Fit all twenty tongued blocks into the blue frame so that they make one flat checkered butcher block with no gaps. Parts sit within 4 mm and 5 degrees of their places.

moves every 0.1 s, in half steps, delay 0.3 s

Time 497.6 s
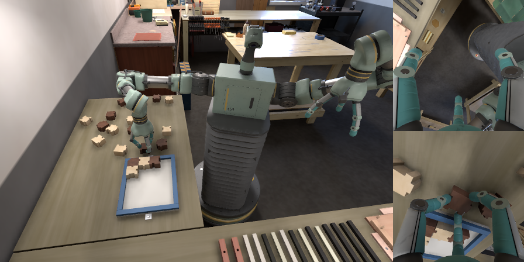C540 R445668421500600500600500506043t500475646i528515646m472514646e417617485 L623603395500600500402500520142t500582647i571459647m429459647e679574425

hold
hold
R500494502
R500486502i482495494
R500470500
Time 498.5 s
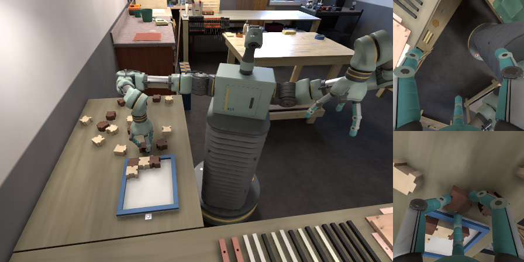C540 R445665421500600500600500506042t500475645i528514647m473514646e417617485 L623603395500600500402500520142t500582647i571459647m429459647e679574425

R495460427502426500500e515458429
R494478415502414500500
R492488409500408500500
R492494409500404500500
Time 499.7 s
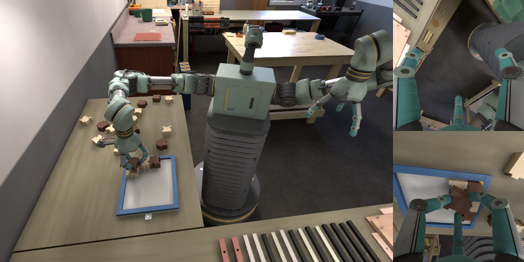C540 R441654383499600502520498598042t500476645i528515647m473514647e427603452 L623603395500600500402500520142t500582647i571459647m429459647e679574425

R497510486
hold
R500500500500498500500
R502498502
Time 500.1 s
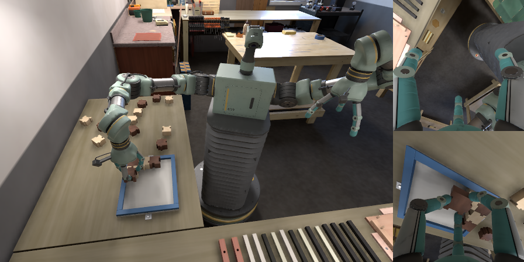C540 R440657374499600502486498599042t500476645i528515647m473514647e432602443 L623603395500600500402500520142t500582647i571459647m429459647e679574425

hold
Rt500505498i481496493m518496494
hold
hold
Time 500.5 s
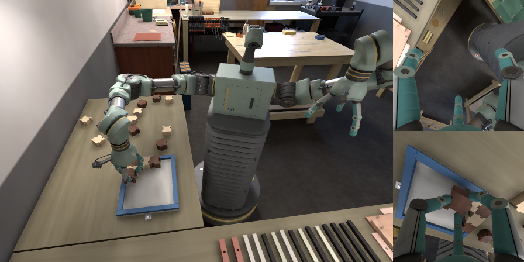C540 R440658373499600502485498599042t500476645i528515647m473514647e433602442 L623603395500600500402500520142t500582647i571459647m429459647e679574425

R502498502498500502500i481496494m519497494
R502500500t500504499
hold
hold
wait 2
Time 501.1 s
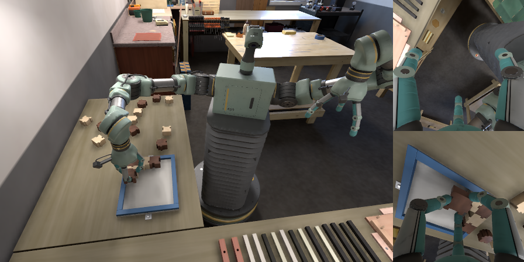C540 R440658373498600502485498599042t500476645i528515647m473515647e432603442 L623603395500600500402500520142t500582647i571459647m429459647e679574425

R500500502
hold
R498504502
R500504502
R500506502
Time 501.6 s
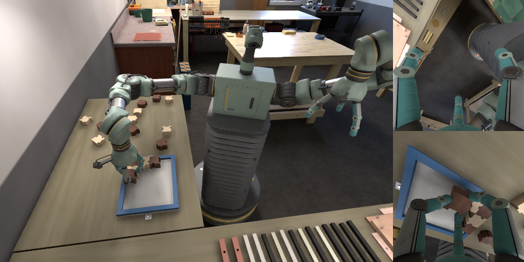C540 R440658373498600501485498599042t500476646i528515647m473515647e432603442 L623603395500600500402500520142t500582647i571459647m429459647e679574425

R502504502
R500504502
hold
Ri480497494
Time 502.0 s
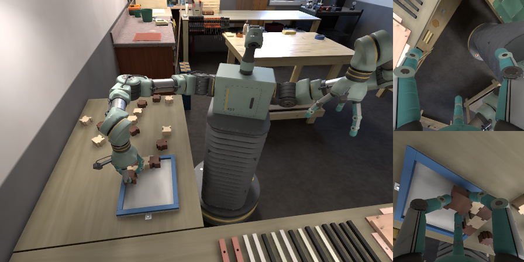C540 R440659373498600501485498599042t500476646i528515647m473515647e432603442 L623603395500600500402500520142t500582647i571459647m429459647e679574425

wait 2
R502502504
R502506504500502500500
R502516504t500503499
R502524504
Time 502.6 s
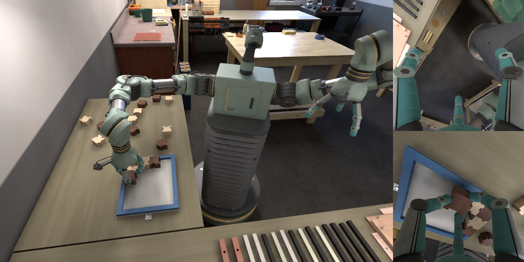C540 R440660373498600501485498599042t500476646i528516647m473515647e432604442 L623603395500600500402500520142t500582647i571459647m429459647e679574425

R500528504
R500528502
R500524502
R502518502
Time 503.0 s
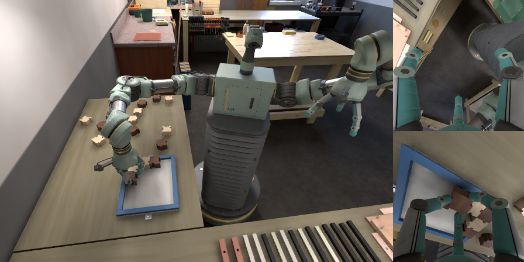C540 R440662373498600502485498599042t500476646i528516647m473515647e432605442 L623603395500600500402500520142t500582647i571459647m429459647e679574425

hold
hold
R500510502
R500510502500500500500
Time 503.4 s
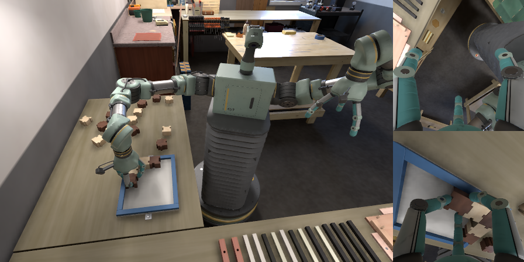C540 R440666373498600502485498599042t500476646i528516647m473515647e431607442 L623603395500600500402500520142t500582647i571459647m429459647e679574425

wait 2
R500504502t500501500i490498498m510498498
R500500502t500499500i499500500m501500500
R500498502t500498500i501501500m499501500
R500496502t500497500i502501500m498501500
R500490502t500496500i503502500m497502500
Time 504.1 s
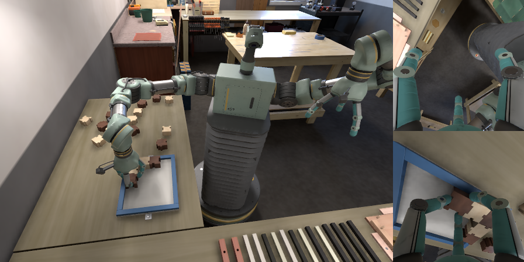C540 R440666373498600501485498599043t500476646i529516647m473515647e432607442 L623603395500600500402500520142t500582647i571459647m429459647e679574425

R500482502t500490501i506504500m494504500
R502478502t500489501m494504500
R502478502i501501500m498502500
R502484502
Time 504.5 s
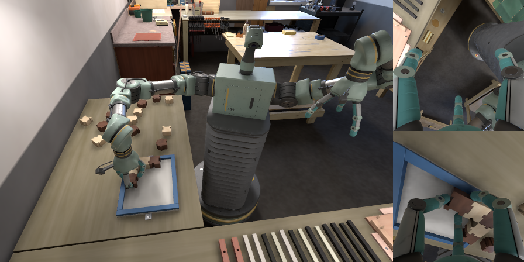C540 R440666373498600502485498599050t500472646i532518647m469517647e432607442 L623603395500600500402500520142t500582647i571459647m429459647e679574425

Rt500498500
hold
hold
R500492502
